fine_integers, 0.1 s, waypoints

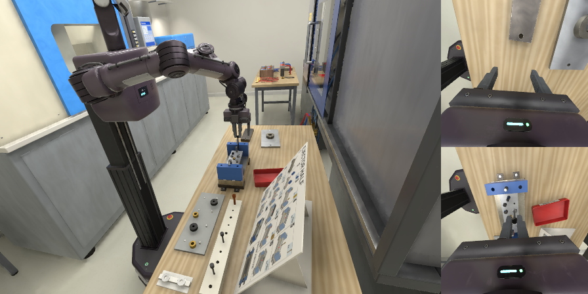R 520 36 193, -1 -4 -100, 100 -6 0, 10. L 510 264 89, 0 0 -100, 100 -6 0, 72. Base. Camera 644 -829 624, -21 85 -49, 98 18 -10
51978,3635,19292,22708,21339,-498,1038,50990,26427,8920,22873,21521,10,7188,0,0,0

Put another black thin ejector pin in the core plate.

52058,4286,17918,22726,21328,-418,38,50995,26354,8911,22826,21508,-55,7188,50,-46,-2
